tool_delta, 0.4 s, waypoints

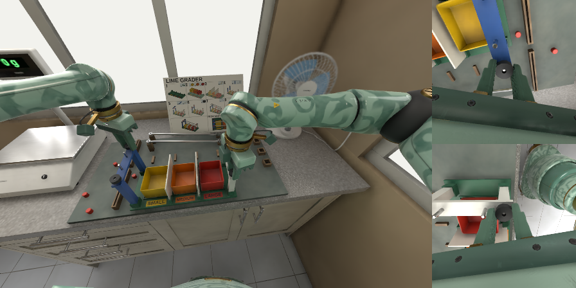R 54 376 264, -1 100 -1, 34 0 -94, 25. L -297 345 350, 0 100 0, -94 0 34, 25. Base. Camera 533, 0 70 72, 100 0 0

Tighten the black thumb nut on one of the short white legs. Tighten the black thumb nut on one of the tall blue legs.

R500500500500499609475 L501500500500499609475
